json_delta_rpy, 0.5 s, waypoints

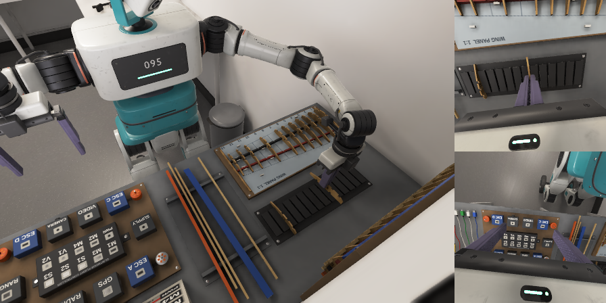R 270 -316 1052, 0 0 -100, 0 100 0, 128. L 566 365 862, 0 0 -100, -9 100 0, 3. Base. Camera 799 -117 1535, -56 30 -77, 47 88 1

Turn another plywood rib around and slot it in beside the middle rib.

{"right": {"position": {"x": 0.0, "y": 0.1, "z": 0.0}}, "left": {"position": {"x": -47.9, "y": -3.2, "z": 10.2}, "rotation": {"roll": -0.1, "pitch": 0.2, "yaw": 39.5}, "grip": 0.00}, "base": {"forward": 0.1, "left": 0.0, "turn_left": 0.0}}
